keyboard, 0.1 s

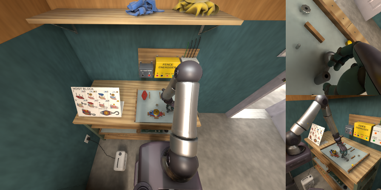R 256 782 469, -12 99 -5, 98 13 17, 33, tips 15 23 124, 24 70 126, 6 70 125, -10 40 66, -21 39 60. Base. Camera 864, 0 78 63, 100 0 0

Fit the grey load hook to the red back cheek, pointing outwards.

> a1 f5
